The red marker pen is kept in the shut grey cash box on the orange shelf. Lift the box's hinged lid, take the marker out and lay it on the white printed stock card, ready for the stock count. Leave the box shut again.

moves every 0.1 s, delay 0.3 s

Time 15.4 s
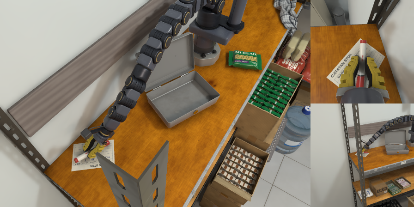C552 R439690347440569460437490577009e493627399

hold
hold
R500500500
hold
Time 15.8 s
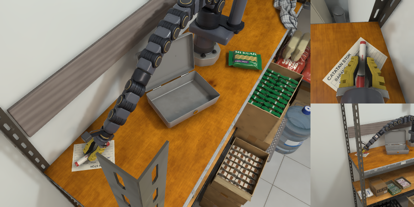C552 R438693347440569460437490577009e492631399

R500500500500500500538
hold
hold
hold
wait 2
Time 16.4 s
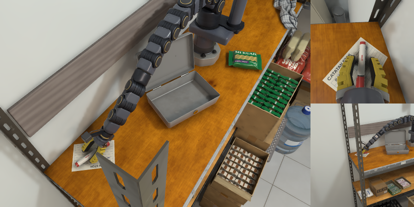C552 R438693347440569460437490577046e492631399

R504490505503501500500
R511474513508504500500
R518464522513506501500
R522462528517508501500
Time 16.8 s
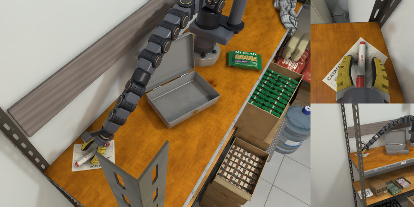C552 R438693347440569460437490577045e492631399

R524465533518509501500
R526467534517508500500
R527469535515507499500
R527470536513506499500
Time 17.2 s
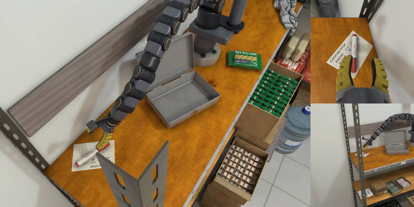C552 R446678357436575481445473579045e499613397

R527472538512505498500
R527472538511505497500
R528473537509505496500
R528474538508505496500
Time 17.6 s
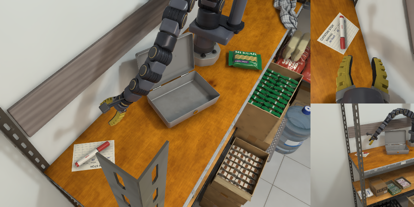C552 R458664373436577502452458577045e509595399

R527474539507504495500
R528475539506504494500
R529477539505504492500
R528477539503504491500
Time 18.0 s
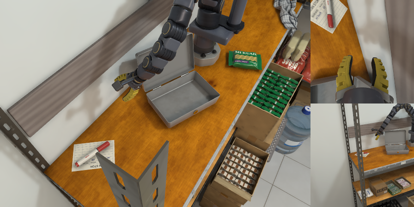C552 R470653389441579516455451574045e518579405

R528477540502504490500
R529478541502503489500
R529479540500503487500
R529481541499504484500
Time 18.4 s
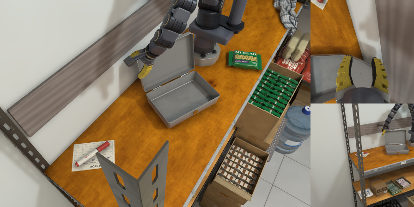C552 R482643406451584523453452574045e523565418

R528484540497504481500
R527488538495504478500
R523495532495504478500
R516503524495504480500
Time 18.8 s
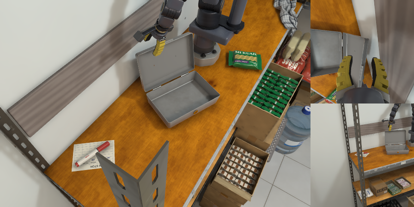C552 R494634424471592524448463577045e522553438

R510506514496503486500
R504503506498501493500
R501500502500500498500
hold
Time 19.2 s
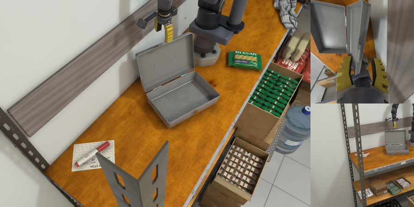C552 R503633436501598517444486582045e512551460

hold
hold
R501514503
R501528506
R500533506
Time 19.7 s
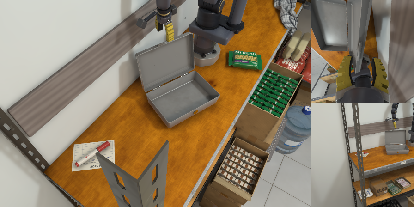C552 R503634437504599517444488582045e510552464

R498533504
R498533504
R500528500500500501500
R508509488501499507500
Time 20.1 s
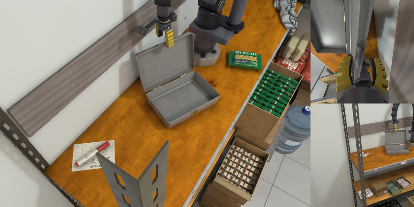C552 R504643439504598517444488582045e508557460

R517489475502498514500
R523483467503497518500
R525487464504496518500
R526493463503495518500
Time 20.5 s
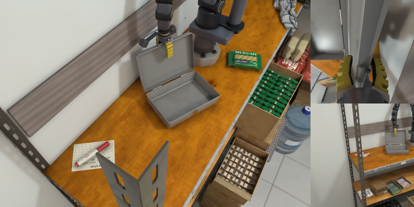C552 R504653437500598518444485582045e508561450

R526499463503494518500
R525506465503494518500
R524513467503493518500
R522520469503492517500
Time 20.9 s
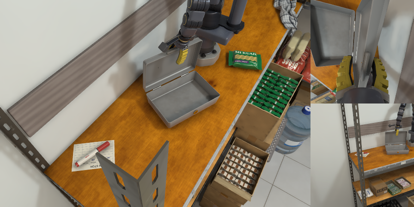C552 R515648422473594522446466577045e534558432

R521526471502492517500
R519530474502491517500
R516532476502490516500
R513532481502490515500
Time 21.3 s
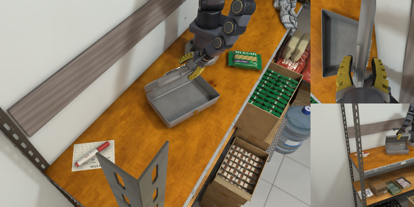C552 R525653408447582522450449570046e560568416

R511530484501491513500
R509526488501492510500
R507522490501494507500
R504516493501497504500
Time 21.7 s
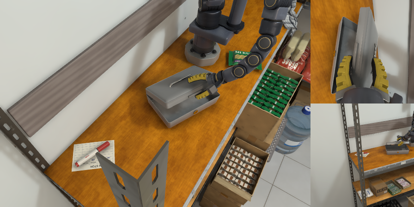C552 R534668396424563514456434561046e584595406

R503511494
R502506496
hold
hold
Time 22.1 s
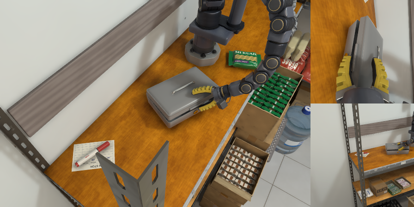C552 R536677393417556509458429557046e587604404

hold
R505486487501501499540
R510471475502501497540
R507461475504502496540
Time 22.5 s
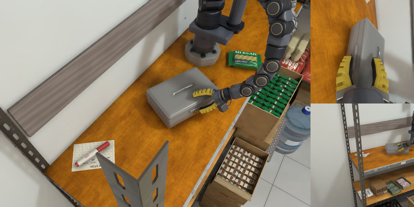C552 R537678392417556509458429557045e587606404

R501457480505503495526
R498454488505503496500
R498457493505503496500
R499472497
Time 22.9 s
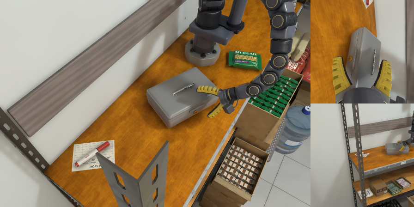C552 R540668384420559513457429556083e584596401

hold
hold
hold
hold
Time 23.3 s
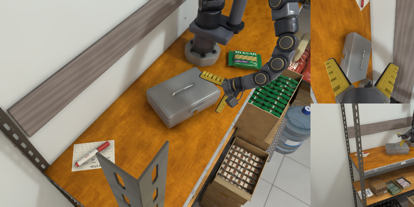C552 R539651380424562519454428553088e579583401

hold
hold
hold
hold
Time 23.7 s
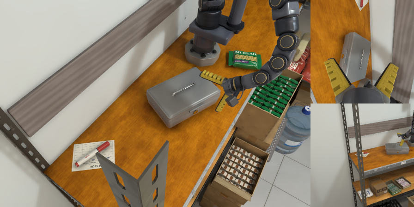C552 R539651380424562520455428553088e579583401

hold
hold
hold
hold
